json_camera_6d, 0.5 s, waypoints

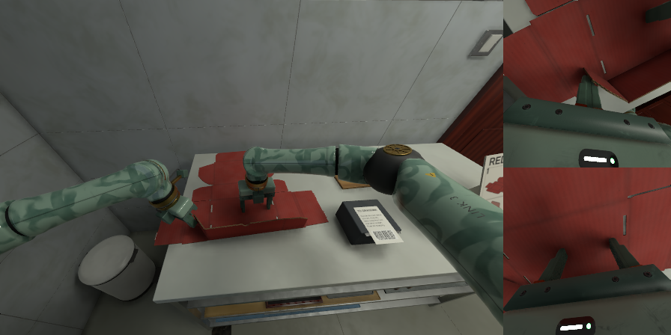R 15 140 600, 0 76 65, 99 -10 11, 79. L -183 170 521, 27 70 66, 86 13 -49, 0. Base. Head -4 41. Camera 1315, 0 -75 -66
{"right": {"position": [0.015, 0.140, 0.600], "rotation": [-0.147, -0.645, 0.750, 0.989, -0.097, 0.111], "gripper": 0.079}, "left": {"position": [-0.183, 0.170, 0.521], "rotation": [0.430, -0.698, 0.572, 0.862, 0.130, -0.490], "gripper": 0.000}, "base": [0.000, 0.000, 0.000], "head": [-0.077, 0.719]}

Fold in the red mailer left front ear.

{"right": {"position": [0.016, 0.151, 0.607], "rotation": [-0.150, -0.637, 0.756, 0.989, -0.098, 0.114], "gripper": 0.079}, "left": {"position": [-0.121, 0.159, 0.536], "rotation": [0.419, -0.727, 0.544, 0.849, 0.101, -0.519], "gripper": 0.000}, "base": [0.000, 0.000, 0.000], "head": [-0.077, 0.719]}
